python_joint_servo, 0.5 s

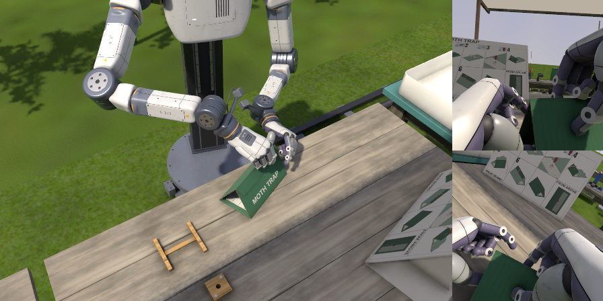R joints 61 26 -74 90 62 -44 23, 579 51 80, -5 30 -95, 73 66 17, 17, tips 15 24 125, 15 69 125, 6 43 74, -10 40 66, -21 39 60. L joints 0 13 -32 104 -69 -39 120, 574 101 52, 82 -33 -46, -56 -58 -59, 28, tips 15 -17 124, 15 -77 125, 6 -44 72, -10 -41 63, -22 -40 56. Torso joints 685. Base. Camera 1267 -221 923, -66 15 -74, 23 97 -1
right.servo_j([1.067, 0.451, -1.289, 1.578, 1.076, -0.761, 0.399])
right.gripper.move(0.017)
right.move_thumb(0.015, 0.024, 0.125)
right.move_index(0.015, 0.069, 0.125)
right.move_middle(0.006, 0.043, 0.074)
right.move_ring(-0.010, 0.040, 0.066)
right.move_little(-0.021, 0.039, 0.060)
left.servo_j([-0.003, 0.226, -0.556, 1.816, -1.212, -0.689, 2.089])
left.gripper.move(0.028)
left.move_thumb(0.015, -0.017, 0.124)
left.move_index(0.015, -0.077, 0.125)
left.move_middle(0.006, -0.044, 0.072)
left.move_ring(-0.010, -0.041, 0.063)
left.move_little(-0.022, -0.040, 0.056)
torso.move(0.685)
base.move(0.000, 0.000, 0.000)

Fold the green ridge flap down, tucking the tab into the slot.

right.servo_j([1.062, 0.450, -1.291, 1.574, 1.076, -0.756, 0.396])
right.gripper.move(0.015)
right.move_thumb(0.015, 0.024, 0.124)
right.move_index(0.015, 0.066, 0.125)
right.move_middle(0.006, 0.043, 0.075)
right.move_little(-0.021, 0.039, 0.059)
left.servo_j([-0.034, 0.255, -0.542, 1.854, -1.202, -0.685, 2.089])
left.move_thumb(0.016, -0.017, 0.124)
left.move_middle(0.006, -0.044, 0.074)
left.move_ring(-0.010, -0.040, 0.066)
left.move_little(-0.021, -0.040, 0.059)
